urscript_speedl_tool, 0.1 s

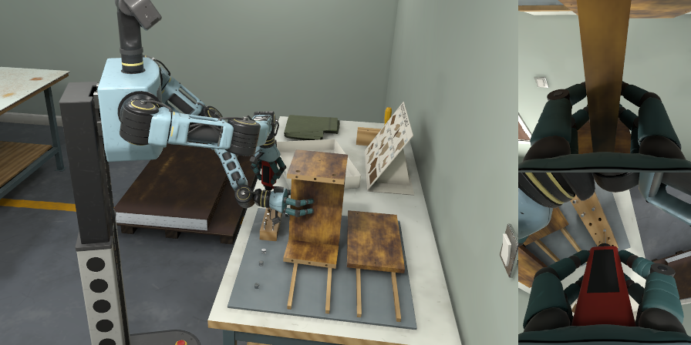R 48 836 1664, 10 99 14, -83 0 56, 35, tips 19 -26 129, 19 25 130, -19 25 130, -19 -25 130. L 181 862 1515, 98 -1 -22, 22 0 98, 9, tips 18 12 130, 19 -12 131, -19 -12 131, -19 12 130. Base. Camera 1044, 1 44 90, 100 -1 0

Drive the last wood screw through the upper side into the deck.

speedl(in_tool([0.011, -0.007, 0.029, -0.02, -0.11, 0.01]), a=5) # right
rq_move(210) # right
set_thumb([0.000, 0.000, 0.000]) # right
set_index([0.000, 0.000, 0.000]) # right
set_middle([0.000, 0.000, 0.000]) # right
set_ring([0.000, 0.000, 0.000]) # right
speedl(in_tool([0.000, 0.000, 0.000, 0.00, 0.00, 0.00]), a=5) # left
rq_move(255) # left
set_thumb([0.000, 0.000, 0.000]) # left
set_index([0.000, 0.000, 0.000]) # left
set_middle([0.000, 0.000, 0.000]) # left
set_ring([0.000, 0.000, 0.000]) # left
set_base([0.000, 0.000, 0.00])
